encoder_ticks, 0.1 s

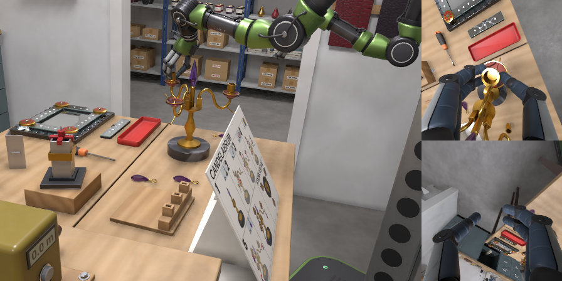R joints -19 -2 115 -38 -63 -125, 565 -139 315, 41 2 -91, -80 49 -34, 38, tips 0 -28 146, 12 27 146, -12 27 146. L joints 13 27 72 32 -90 70, 689 322 252, 33 19 -93, 0 -98 -20, 20, tips 0 20 145, 12 -17 146, -12 -17 146. Torso joints 833. Base. Camera -289 1292 602, 58 -72 -39, -75 -65 9
1837,2022,3355,1615,1328,621,38,0,-28,146,12,27,146,-12,27,146,2201,2355,2867,2410,1023,2848,20,0,20,145,12,-17,146,-12,-17,146,833,0,0,2048

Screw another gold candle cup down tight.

1836,2022,3355,1614,1328,622,38,0,-27,146,12,27,146,-12,27,146,2237,2438,2731,2411,833,2466,6,0,13,143,12,-10,144,-12,-12,144,833,0,0,2048
